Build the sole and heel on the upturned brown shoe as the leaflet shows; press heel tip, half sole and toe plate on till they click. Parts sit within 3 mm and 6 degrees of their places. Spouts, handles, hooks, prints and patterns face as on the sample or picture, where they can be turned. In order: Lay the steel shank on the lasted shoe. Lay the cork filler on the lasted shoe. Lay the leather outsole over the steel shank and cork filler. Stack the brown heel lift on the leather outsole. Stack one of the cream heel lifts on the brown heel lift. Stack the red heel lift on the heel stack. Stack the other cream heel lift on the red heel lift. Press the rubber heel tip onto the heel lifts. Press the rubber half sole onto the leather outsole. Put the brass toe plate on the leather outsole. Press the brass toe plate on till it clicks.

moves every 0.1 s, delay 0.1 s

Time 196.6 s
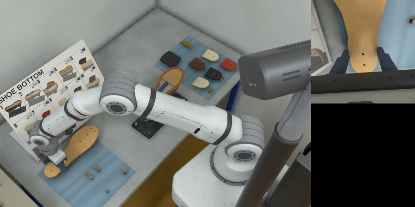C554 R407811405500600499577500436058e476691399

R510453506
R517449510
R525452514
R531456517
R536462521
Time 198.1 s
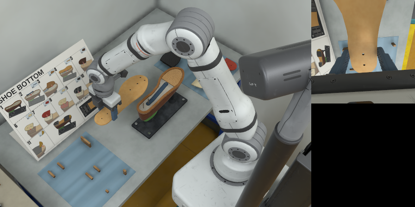C554 R459767437499600499577500436058e520646409

R549497528
R549500529
R548502528
R545505526
R539507522
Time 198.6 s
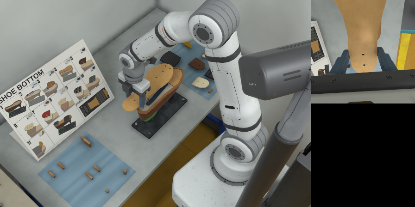C554 R483767451500600499577500436058e534641413

R527509516
R515508509
R506505504
hold
R500500500
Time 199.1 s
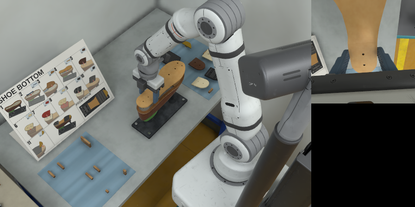C554 R493771457500600500577500436058e537641417

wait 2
R500500500
R500502500
R500503500
R500505500
R500505500
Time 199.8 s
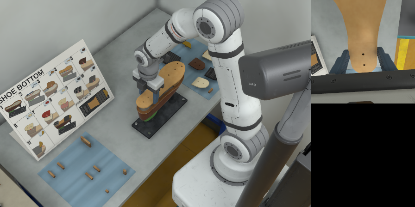C554 R493772457500600500577500436058e537641417

R500505500
R500505500
R500505499
R500505500
R500505500
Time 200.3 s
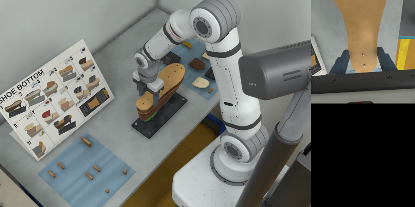C554 R493775457500600500577500436058e535642419

R500505500
R500505500
R500505500
R501505500
R501504500
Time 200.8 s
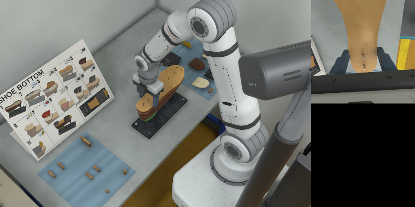C554 R493777457500600500577500436058e533644420

R500504500
R500504500
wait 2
R500501499500500500510
R500501500500500500508
hold
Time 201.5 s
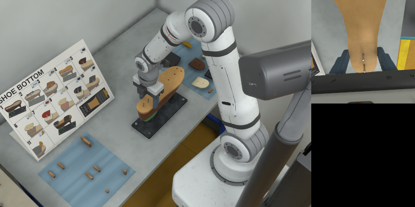C554 R493779457500600500577500436058e532644421

hold
hold
hold
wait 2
R500493500
R500485500500500500507
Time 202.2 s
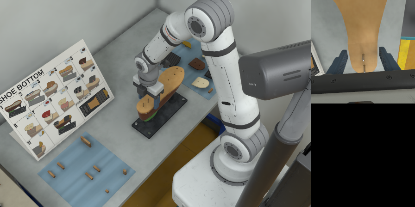C554 R493779457500600500577500436066e532644421

R501471500
R503461503500498500500
R509458513500493500500
R516462524500487500500
R523474534500483500500
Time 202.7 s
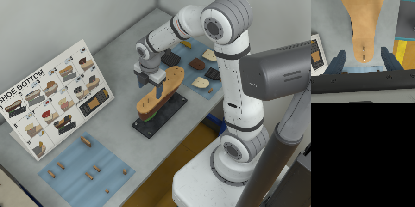C554 R495763460500600500581500441073e541639414

R527485540500481500500
R529496542500480500500
R529502542500480499500
R528507541500480499500
R527509539500480500500
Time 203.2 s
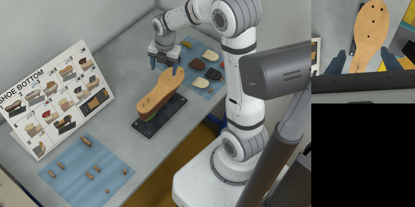C554 R509758480500600500596500471073e547639419

R526512537500480500500
R525513536501480500500
R525515535501480499500
R524516535501480500500
R524517535500481500500
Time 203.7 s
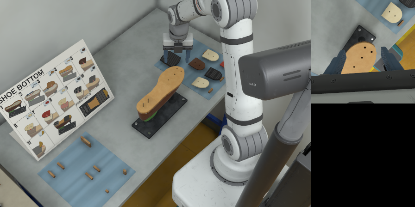C554 R522764499500600500600500505073e548645433

R524518535500481500500
R524520534500480500500
R523522534501480500500
R523524533501480500500
R523526533501480500500
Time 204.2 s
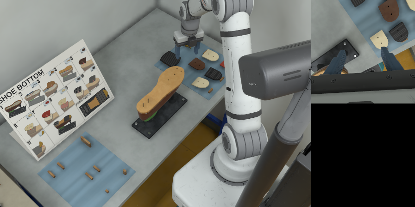C554 R533775517500600500592500539073e551653448

R524529534500480500500
R523532534500481500500
R522537532501481500500
R521541530501482500500
R517543524501487499500
